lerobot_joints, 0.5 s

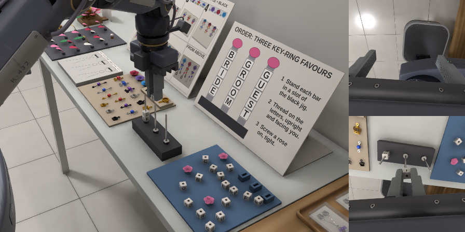R joints -30 62 5 63 -23 68 25, 527 86 143, 0 0 -100, 33 -94 0, 13. L joints -15 -10 -2 132 -22 65 24, 262 217 230, 0 0 -100, 0 -100 0, 110. Torso joints 530. Base. Camera 230 -654 615, 35 75 -56, 91 -42 0
{"right_j1.pos": -30.3, "right_j2.pos": 61.6, "right_j3.pos": 4.8, "right_j4.pos": 63.4, "right_j5.pos": -22.8, "right_j6.pos": 68.0, "right_j7.pos": 24.5, "right_grip.pos": 12, "left_j1.pos": -15.2, "left_j2.pos": -10.2, "left_j3.pos": -2.1, "left_j4.pos": 132.1, "left_j5.pos": -22.2, "left_j6.pos": 64.6, "left_j7.pos": 23.9, "left_grip.pos": 100, "t1.pos": 530.0, "forward.pos": 0.0, "left.pos": 0.0, "turn_left.pos": 0.0}

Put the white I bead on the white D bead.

{"right_j1.pos": -36.1, "right_j2.pos": 67.6, "right_j3.pos": 3.2, "right_j4.pos": 53.5, "right_j5.pos": -19.7, "right_j6.pos": 72.5, "right_j7.pos": 37.2, "right_grip.pos": 7, "left_j1.pos": -15.2, "left_j2.pos": -10.1, "left_j3.pos": -2.1, "left_j4.pos": 132.1, "left_j5.pos": -22.2, "left_j6.pos": 64.5, "left_j7.pos": 23.9, "left_grip.pos": 100, "t1.pos": 530.0, "forward.pos": 0.0, "left.pos": 0.0, "turn_left.pos": 0.0}
